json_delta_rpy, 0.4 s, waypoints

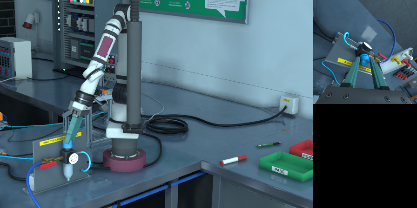R 172 226 174, 32 15 -93, 20 95 22, 31. Camera -151 1929 770, 2 -97 -26, -100 -2 2

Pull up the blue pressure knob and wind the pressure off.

{"arm": {"position": {"x": 0.0, "y": 1.0, "z": 0.0}, "grip": 0.57}}
